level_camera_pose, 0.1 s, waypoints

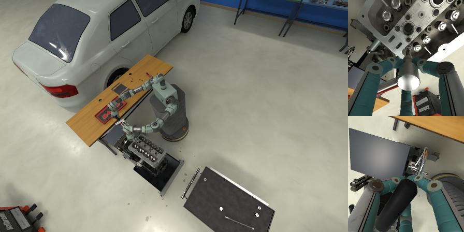R -863 1540 891, -18 98 -11, 74 21 63, 4, tips 0 -10 147, 9 5 147, -9 5 146. L -596 1519 579, -7 99 -11, 65 -4 -76, 15, tips 0 21 146, 12 -5 145, -12 -6 145. Base. Camera 2515, -7 87 49, 100 9 0
R284885473482598489574521563004t500500500i500500500m500500500 L351880395493599489565496424015t500500500i500500500m500500500 B500500500

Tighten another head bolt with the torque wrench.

R284886473481598488575522563001t499504497i500500499m500496500 L351882394492599488565496424025t502465477i467524466m523523479
